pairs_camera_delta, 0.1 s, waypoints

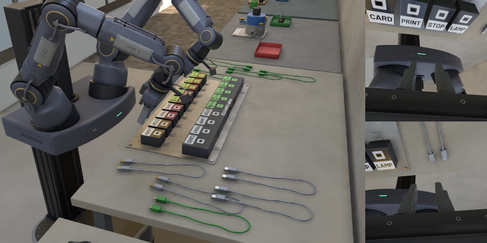R -121 -14 1165, -42 70 57, -32 47 -82, 30. L -51 -138 1362, -66 66 35, -12 36 -93, 30. Base. Camera 754, 0 -86 -50

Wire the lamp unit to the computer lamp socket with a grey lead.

R: position x=+6 y=+1 z=+14 rotation rx=+1.5 ry=-2.7 rz=+1.7 | L: position x=-23 y=+49 z=-58 rotation rx=+8.9 ry=-4.3 rz=+3.1
